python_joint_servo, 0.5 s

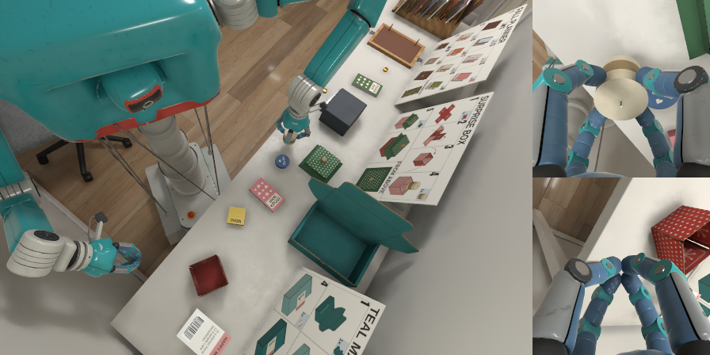R joints 19 20 -13 116 47 -99 16, 418 -158 111, 21 47 -86, 89 27 37, 4, tips 0 -9 123, 9 0 124, 0 9 124, -9 0 124. L joints 77 95 -121 141 -122 50 113, 224 388 79, 0 0 -100, 71 70 0, 37, tips 0 25 122, 26 0 122, 0 -25 122, -25 0 122. Torso joints 504. Base. Camera 575 76 856, -29 21 -93, 41 91 8
right.servo_j([0.324, 0.350, -0.235, 2.020, 0.814, -1.719, 0.282])
right.gripper.move(0.004)
right.move_thumb(0.000, -0.009, 0.123)
right.move_index(0.009, 0.000, 0.124)
right.move_middle(0.000, 0.009, 0.124)
right.move_ring(-0.009, 0.000, 0.124)
left.servo_j([1.335, 1.666, -2.112, 2.459, -2.133, 0.868, 1.971])
left.gripper.move(0.037)
left.move_thumb(0.000, 0.025, 0.122)
left.move_index(0.026, 0.000, 0.122)
left.move_middle(0.000, -0.025, 0.122)
left.move_ring(-0.025, 0.000, 0.122)
torso.move(0.504)
base.move(0.000, 0.000, 0.000)

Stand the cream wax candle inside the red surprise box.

right.gripper.move(0.003)
right.move_thumb(0.000, -0.008, 0.123)
right.move_index(0.008, 0.000, 0.123)
right.move_middle(0.000, 0.008, 0.123)
right.move_ring(-0.008, 0.000, 0.123)
left.servo_j([1.432, 1.330, -1.931, 2.301, -1.886, 0.975, 2.090])
left.gripper.move(0.023)
left.move_thumb(0.000, 0.005, 0.112)
left.move_index(-0.003, 0.000, 0.106)
left.move_middle(0.000, 0.003, 0.107)
left.move_ring(0.003, 0.000, 0.107)
